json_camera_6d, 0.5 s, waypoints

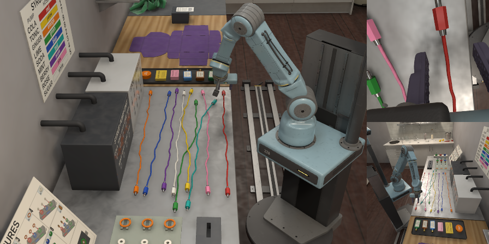R 172 -165 2042, 5 49 87, 100 1 -6, 45. Base. Camera 1128, -3 -81 -58
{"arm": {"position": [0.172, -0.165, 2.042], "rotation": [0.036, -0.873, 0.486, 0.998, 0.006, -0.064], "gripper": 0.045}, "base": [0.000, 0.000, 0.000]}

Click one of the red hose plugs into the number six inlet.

{"arm": {"position": [0.173, -0.155, 2.049], "rotation": [0.036, -0.873, 0.487, 0.998, 0.005, -0.064], "gripper": 0.030}, "base": [0.000, 0.000, 0.000]}
